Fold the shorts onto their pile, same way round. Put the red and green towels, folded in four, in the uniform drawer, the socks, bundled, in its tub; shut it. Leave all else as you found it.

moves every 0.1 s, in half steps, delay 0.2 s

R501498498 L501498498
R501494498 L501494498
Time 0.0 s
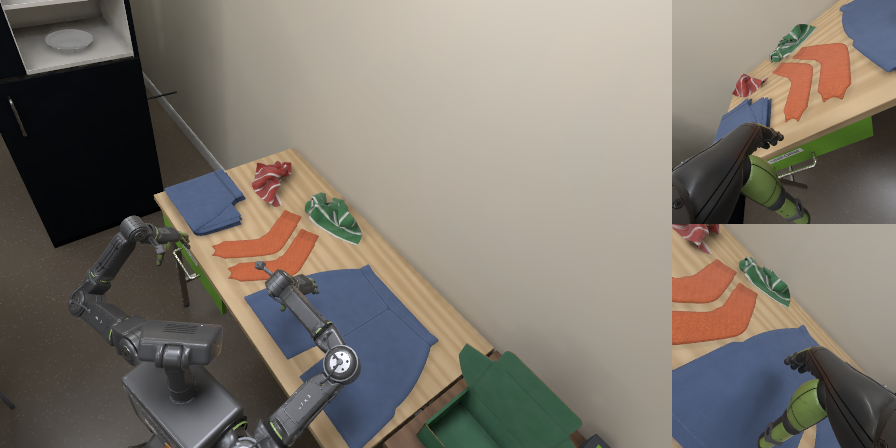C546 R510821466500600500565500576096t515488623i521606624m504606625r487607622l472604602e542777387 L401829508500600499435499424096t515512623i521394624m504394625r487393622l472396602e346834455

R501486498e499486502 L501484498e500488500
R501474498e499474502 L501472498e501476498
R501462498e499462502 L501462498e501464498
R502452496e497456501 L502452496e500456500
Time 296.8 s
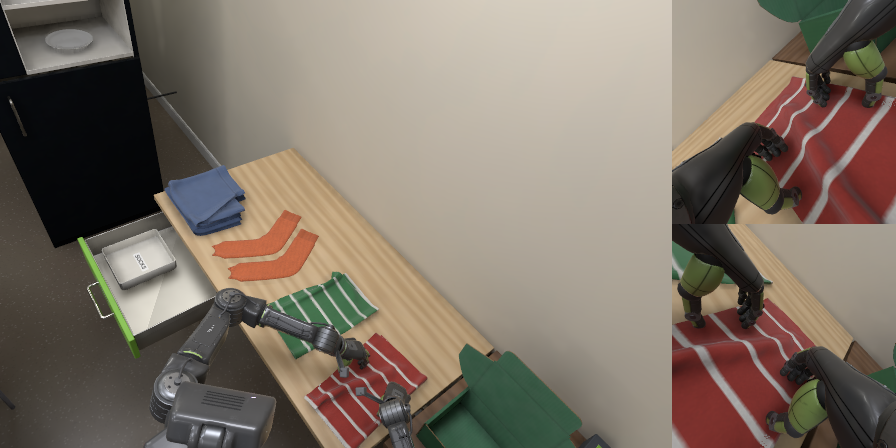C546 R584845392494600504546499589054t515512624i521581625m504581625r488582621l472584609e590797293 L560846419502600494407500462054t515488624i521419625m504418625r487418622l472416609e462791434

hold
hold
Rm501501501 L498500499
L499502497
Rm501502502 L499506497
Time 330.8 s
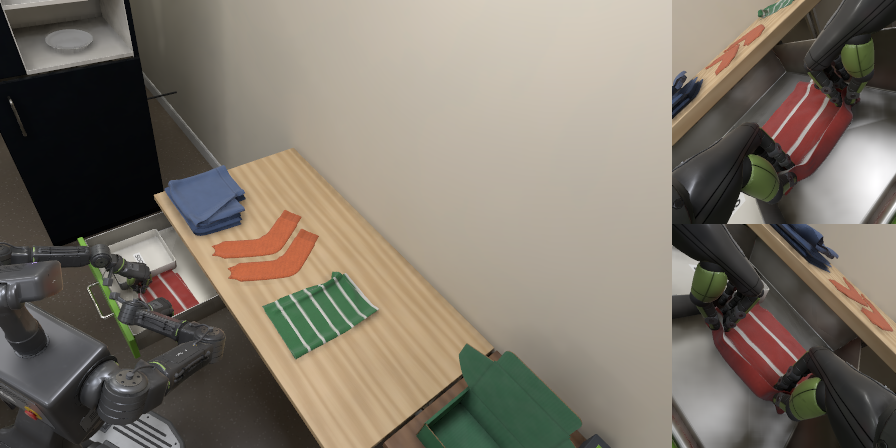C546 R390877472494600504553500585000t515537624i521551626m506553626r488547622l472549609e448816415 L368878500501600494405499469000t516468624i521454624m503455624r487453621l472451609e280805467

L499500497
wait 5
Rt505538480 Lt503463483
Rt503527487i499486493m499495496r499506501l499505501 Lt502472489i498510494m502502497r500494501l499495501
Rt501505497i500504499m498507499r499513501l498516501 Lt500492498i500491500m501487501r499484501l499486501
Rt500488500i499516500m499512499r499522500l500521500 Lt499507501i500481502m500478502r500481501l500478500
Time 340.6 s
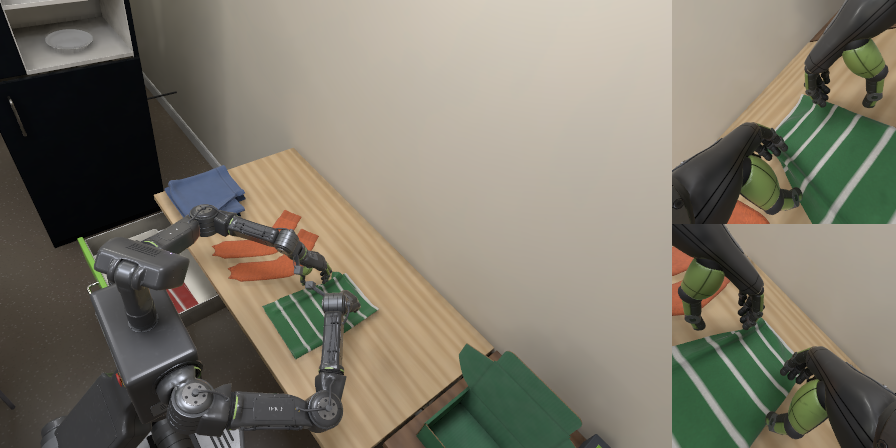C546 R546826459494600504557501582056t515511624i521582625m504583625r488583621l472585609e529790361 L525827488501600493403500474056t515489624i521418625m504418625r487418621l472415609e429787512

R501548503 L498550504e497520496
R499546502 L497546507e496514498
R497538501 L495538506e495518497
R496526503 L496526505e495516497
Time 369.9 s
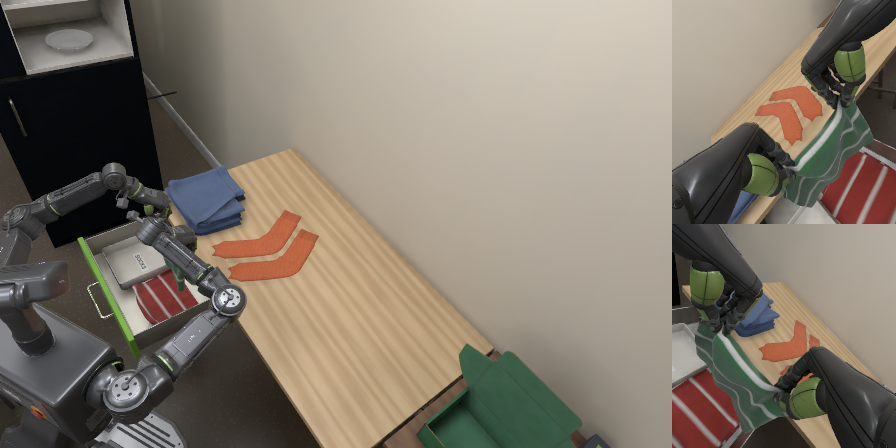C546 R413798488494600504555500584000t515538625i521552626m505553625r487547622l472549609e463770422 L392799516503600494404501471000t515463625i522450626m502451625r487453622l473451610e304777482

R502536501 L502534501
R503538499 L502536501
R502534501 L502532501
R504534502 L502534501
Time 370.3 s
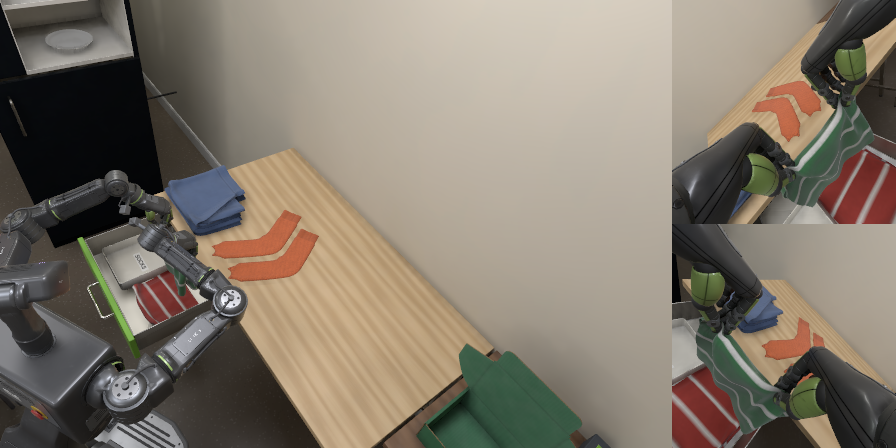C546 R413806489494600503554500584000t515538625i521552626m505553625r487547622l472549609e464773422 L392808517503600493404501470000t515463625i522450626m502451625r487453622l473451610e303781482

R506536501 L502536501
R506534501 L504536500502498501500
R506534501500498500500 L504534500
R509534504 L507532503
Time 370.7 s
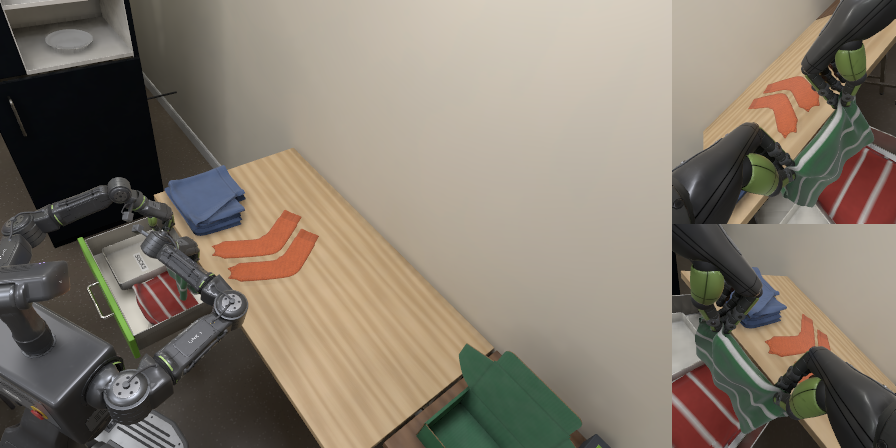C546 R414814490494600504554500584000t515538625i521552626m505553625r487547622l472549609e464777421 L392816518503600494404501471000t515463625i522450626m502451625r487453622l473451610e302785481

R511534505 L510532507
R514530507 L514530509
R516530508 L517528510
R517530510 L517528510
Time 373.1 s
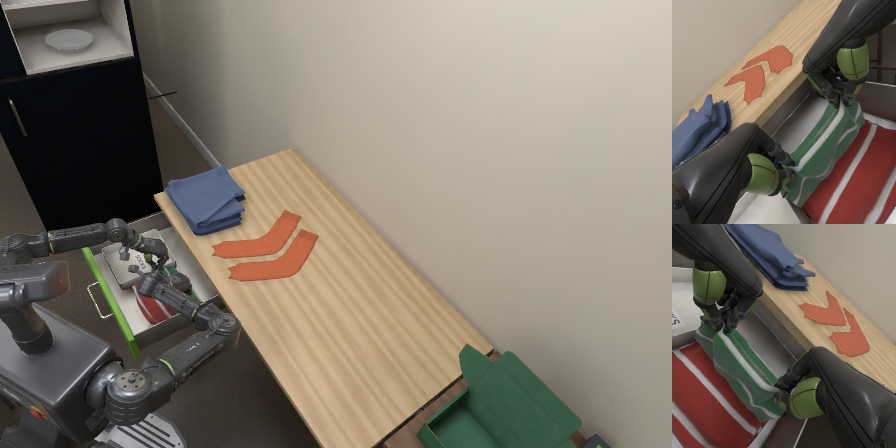C546 R405855483494600503554500584000t515538625i521552626m505553625r487547622l472549609e459802418 L383856511503600494405501470000t516462625i522449626m502453624r487453622l473451610e292801473

R478524481 L480522482
R479524479 L478524481
R479524479 L478524481
R480522482 L481524480
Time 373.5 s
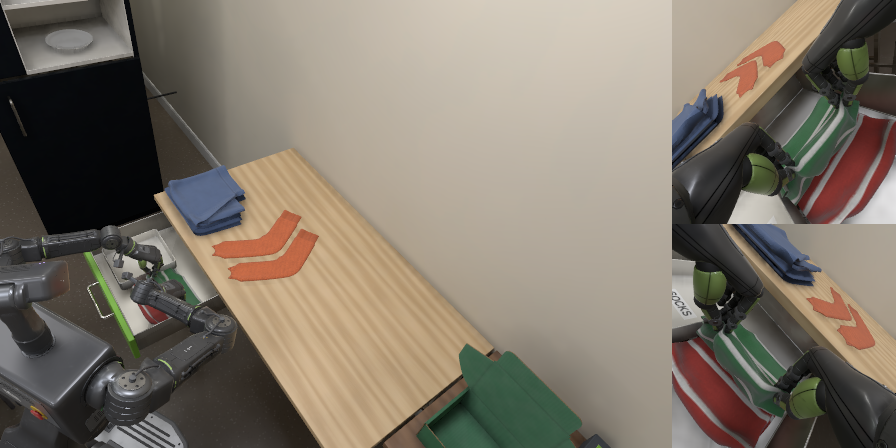C546 R400860480494600503554500584000t515538625i521552626m505553625r487547622l472549609e456805419 L378862507503600494405501470000t516462625i522449626m502453624r487453622l473451610e287803471

R482524483 L480524482
R482526483 L480524482
R480526482 L482524483
R480524482 L482526483
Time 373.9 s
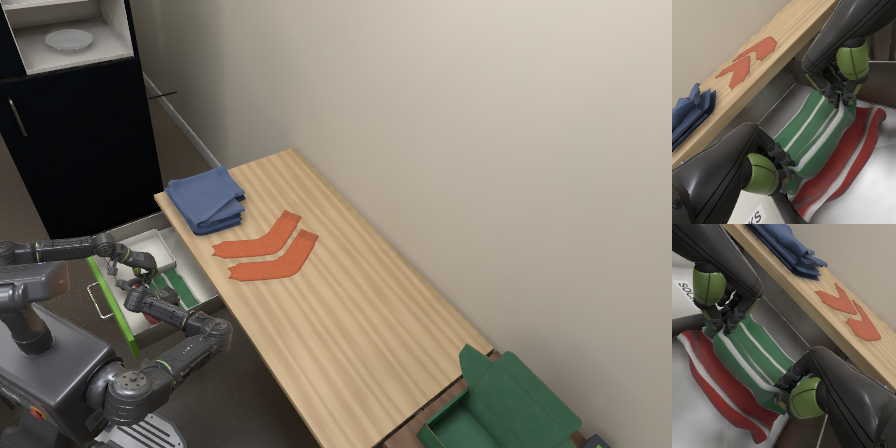C546 R395866476494600503554500584000t515538625i521552626m505553625r487547622l472549609e453809418 L373868503503600494405501470000t516462625i522449626m502453624r487453622l473451610e283804468

R483524481e485512499 L482526483
R487520485e488508501 L484520486
R491514491 L491512491
R494508493 L496506494
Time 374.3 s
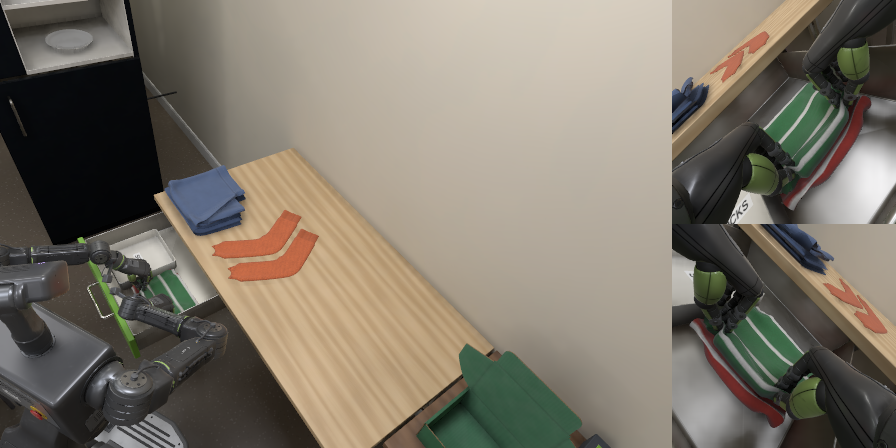C546 R391872472494600503554501584000t515538625i521552626m505553625r487547622l472549609e450813418 L369874500503600494405501470000t516462625i522449626m502453624r487453622l473451610e279805465

L499500497
hold
hold
hold
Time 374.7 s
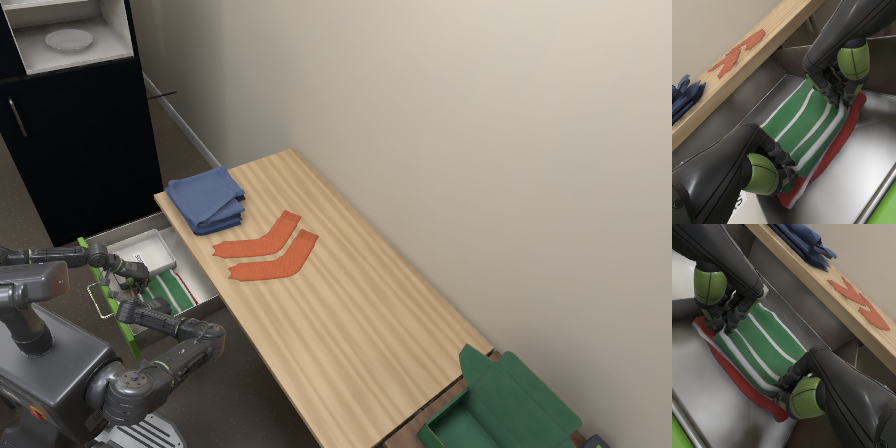C546 R390875471494600503554501584000t515538625i521552626m505553625r487547622l472549609e449814417 L368876499503600494405501470000t516462625i522449626m502452624r487453622l473451610e279806464

hold
L501496498
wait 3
Rt505535482i498479490m500493496r500502500l500502500 Lt504465482i497521490m502505496r500498500l499498500
Rt502516493i499494497m499502499r499511501l498509501 Lt502483492i499505496m502495499r500492500l499493500
Rt500493499i500511500m499513500r499522502l499519501 Lt500506499i499488501m501485501r500482500l498481501
Rt500484500i500516500m499514501r500516500l500521500 Lt499515500i499483500m500481501r499480500l500480500
Rt500481501i500519500m500515501r501508498 Lt499519502i499481500m501481501r501486500
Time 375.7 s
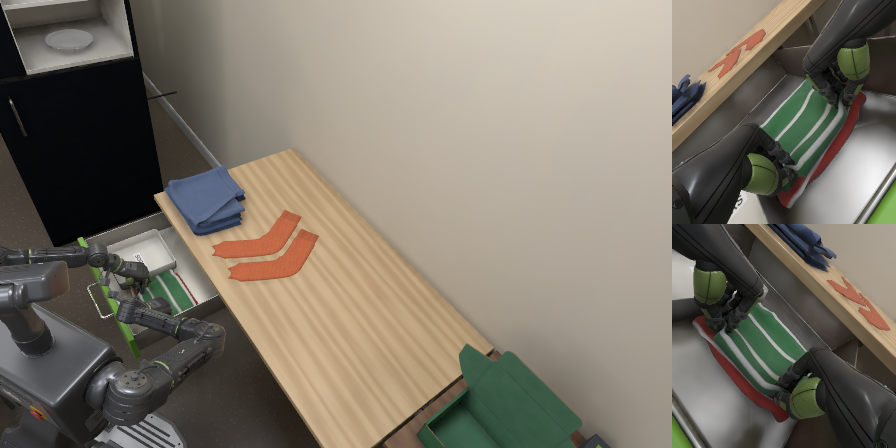C546 R390875471494600503554501584000t515539624i521554626m504555624r487553622l471554610e449814417 L368876499503600494405501470000t516460624i522447626m503449624r487448622l472447610e278806464

Rt500488501i500511499m500507501r501506498 Lt499513501i500488499m501490500r501492500l501492499
R501498498503500499500t500497500i500503499 Lt500504500i500496499r501497500
Rl501501500
Rm500499500 Li500501500m500501500
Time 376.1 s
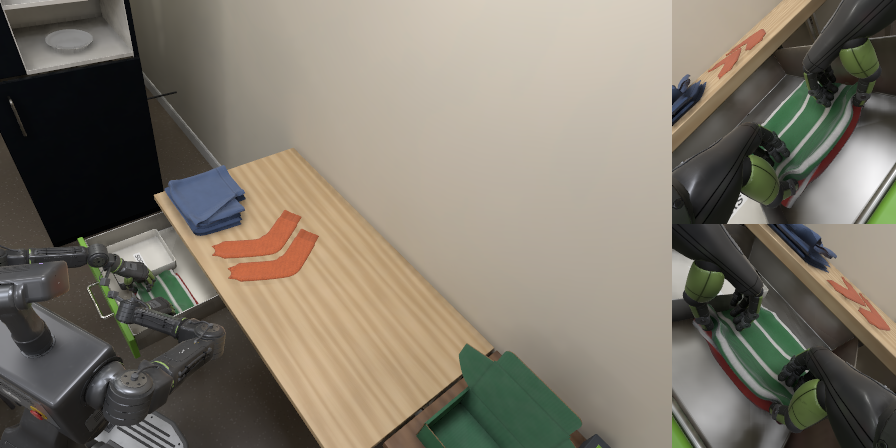C546 R390875471494600503554500584033t515523624i521571626m504571625r487568621l472572610e449814417 L368876499503600494405501470033t515477624i521429625m504429625r488430622l472429610e278806464

Li500501500
hold
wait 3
R499486497 L499486497
R497472496 L496472494
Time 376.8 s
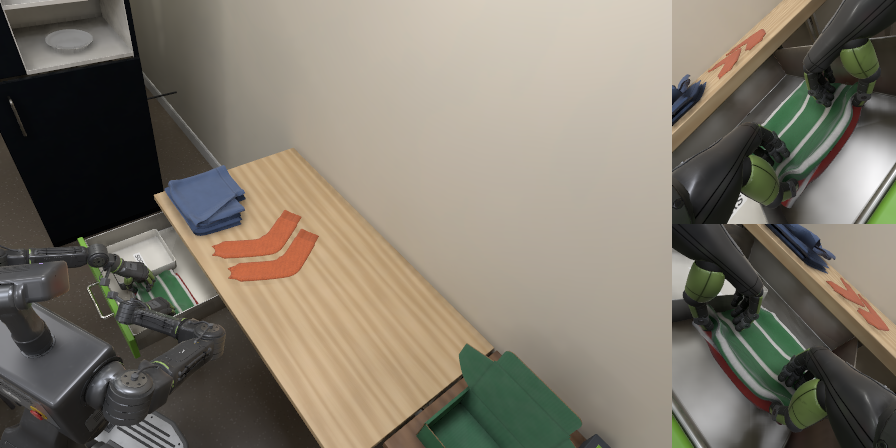C546 R390875471495600504554500584031t515524624i521570625m504570625r487571621l473573610e449814417 L368876499503600494405501470031t515477624i521430625m504430625r488430622l472428609e278806464

R496458494 L494458493
R496450494499500502500 L494450493
R499444497e507474514 L497446496e488470503
R501444498 L501444498
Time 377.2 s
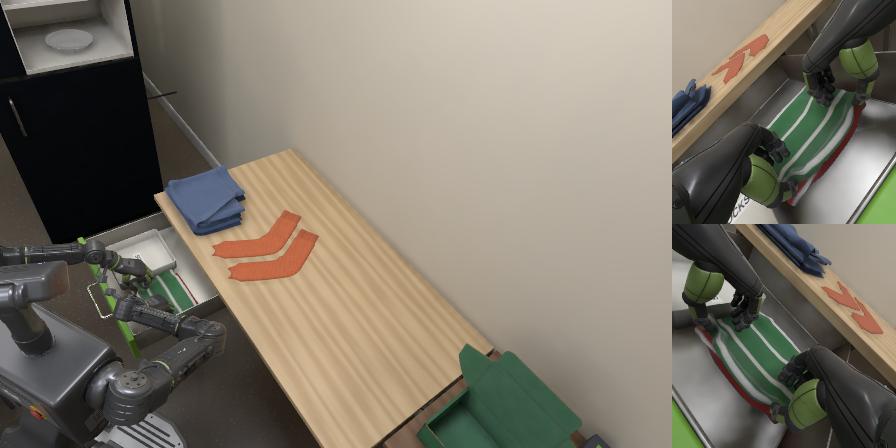C546 R389868470494600504554500584031t515524624i521570625m504570625r487571621l473573610e449813418 L367869498503600494405501470031t515477624i521430625m504430625r488430622l472428609e277803464

R502444501 L503444499
R504444502 L505444498
R505444503 L504444500
R507446503e506470511 L507442503
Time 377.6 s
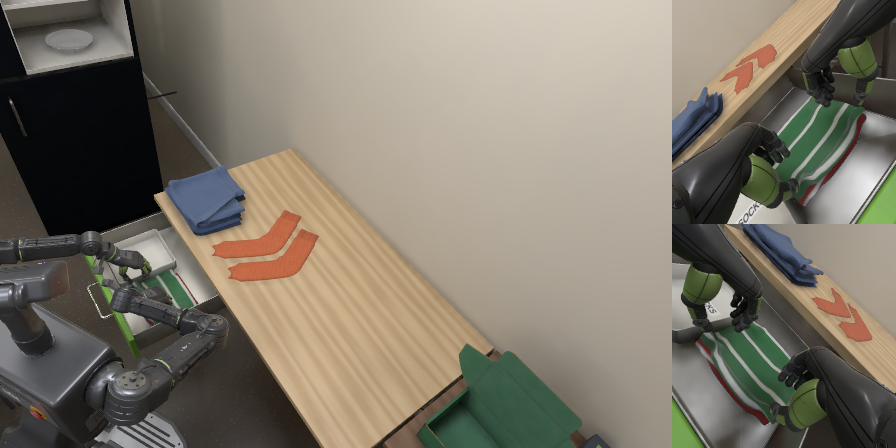C546 R389856471494600504554500584031t515524624i521570625m504570625r487571621l473573610e451808420 L367857498503600494405501470031t515477624i521430625m504430625r488430622l472428609e274798465

R509446504 L509444504
R511444505 L511444505
R512446508 L514446507
R514448509 L514448507
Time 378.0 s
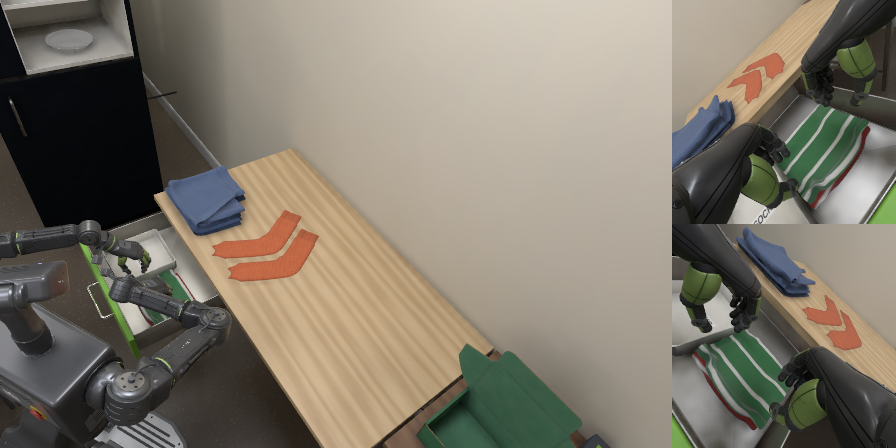C546 R391844472494600504554500584031t515524624i521570625m504570625r487571621l473573610e452802423 L368846500503600494405501470031t515477624i521430625m504430625r488430622l472428609e274794467

R513460506 L512458508
R511470505 L509470504
R505484503 L506484501
L503492499
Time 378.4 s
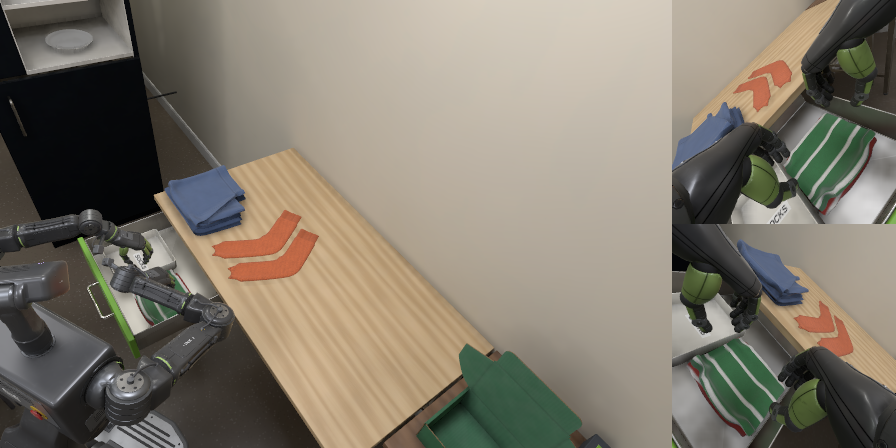C546 R393835474494600504554500584031t515524624i521570625m504570625r487571621l473573610e454797424 L371836502503600494405501470031t515477624i521430625m504430625r488430622l472428609e277792469

R501498498500500500500
hold
R504496497500498500500t500494500i500506500m500506500r500506500l500506500 L502496496t500507500i500493500m500493500r500493500l500493500
R513488500500494500500 L507490494500494500500i500492500m500492500r500492500l500492500
R526478501499488497500 L514480493502488501500t500507500
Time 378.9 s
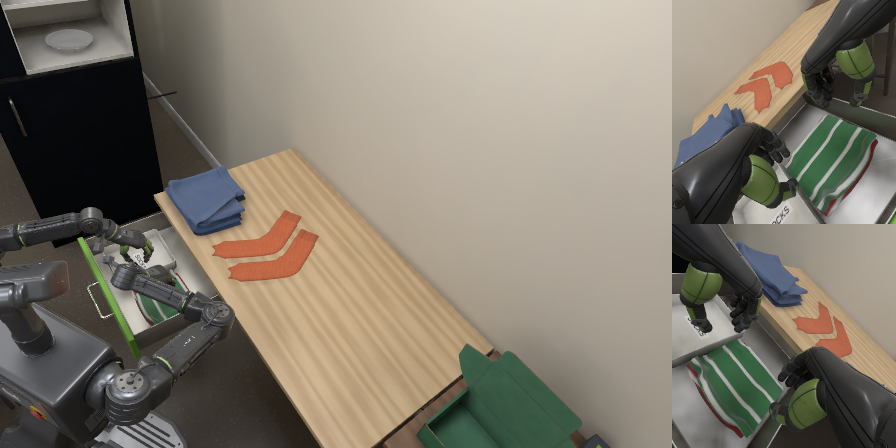C546 R394833475494600504554500584031t515524624i521570625m504570625r487571621l473573610e454796424 L371835502503600494405501470031t515477624i521430625m504430625r488430622l472427609e278791470

R543466503499478497500m500502500e544470481 L520470490502480501500
R557458507499472497500e560462471 L526464486504472502500
R562456509499470497500 L530460483503470504500
R561460511499470497500 L529462485503470504500
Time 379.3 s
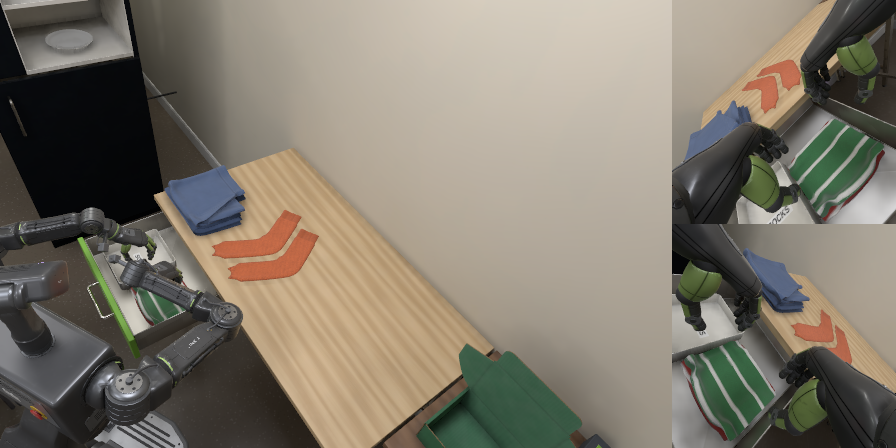C546 R401828476496600502542500591043t515518624i521576625m504576625r487577621l473578610e460792421 L374830501503600495409501458046t515484624i521422625m504422625r488422622l472420609e279790471

R560464513499470497500 L528466487504470502500
R559468515497472496500 L529470485504470502500e537488520
R559472516497472496500 L529474485504470502500
R560478519500470496500 L531476486504472502500
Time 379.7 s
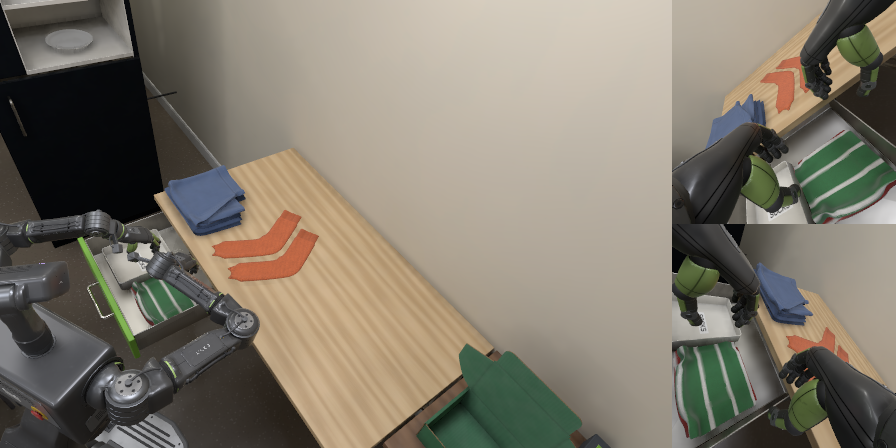C546 R414820479498600500521500598043t515518624i521576625m504576625r487577621l473578610e473786413 L381823498502600498421500439047t515484624i521422625m504422625r488422622l472420609e285789474

R561484520501470498500 L532480484501474503500
R560486522500470500500 L532480484499474502500
R560488524500470500500 L531482486500476500500
R559488525502470501500 L531484486500476500500
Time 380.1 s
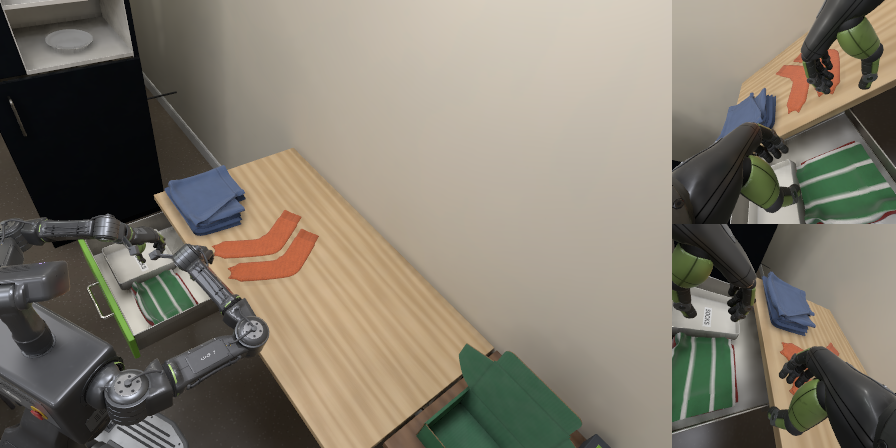C546 R427816484500600499498501600043t515518624i521576625m504576625r487577621l473578610e480782406 L388818496500600500436500423047t515484624i521422625m504422625r488422622l472420609e295787479

R561490526502470501500 L531484486500476500500
R561490526500470500500 L532484484500476500500
R562492527500470500500 L532486484500476500500
R561490531500470500500 L530486483500476500500
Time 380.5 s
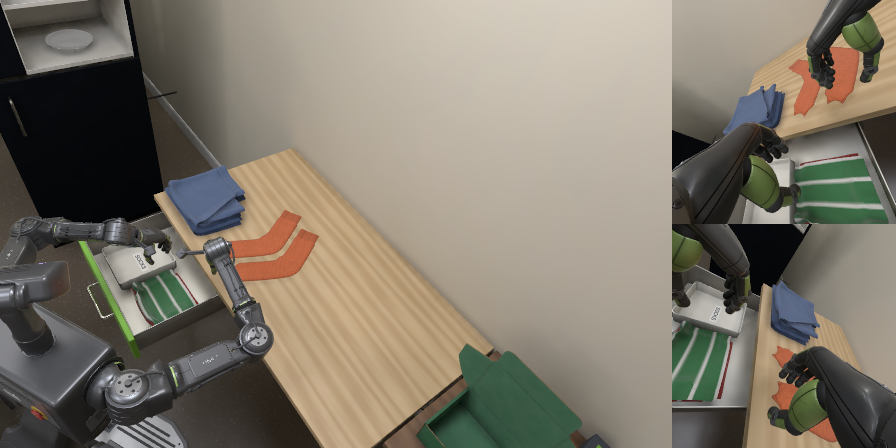C546 R441814490500600500475500597043t515518624i521576625m504576625r487577621l473578610e483782402 L395815493500600500452500413047t515484624i521422625m504422625r488422622l472420609e307786482

R561494531500470500500 L530488483500476500500e558488503
R560492533501468498500 L532490484500476500500e556476502
R561494535501468498500 L532492484500476500500e557468500
R558494536501472498500 L530494483500476500500e554464499
